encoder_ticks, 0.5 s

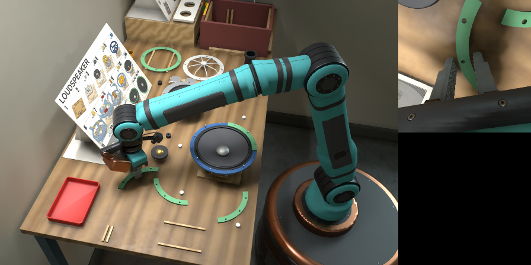R joints -19 16 93 0 71 -25, 765 248 836, 0 0 -100, -70 71 0, 25. Base. Camera 448 965 1848, 11 -67 -73, -98 -18 3
1827,2232,3102,2048,2854,1761,25,0,0,2048

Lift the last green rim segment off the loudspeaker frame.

1828,2222,3095,2047,2873,1775,26,0,0,2048
